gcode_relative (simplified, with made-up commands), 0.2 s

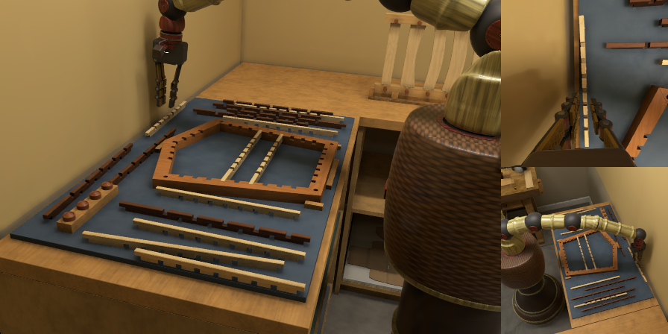R 884 -192 85, 10 2 -99, -99 -12 -10, 20. Base. Camera 181 1062 537, 29 -86 -42, -94 -34 4

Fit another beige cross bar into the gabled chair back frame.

G91 G1 X0.4 Y0.3 Z-6.3
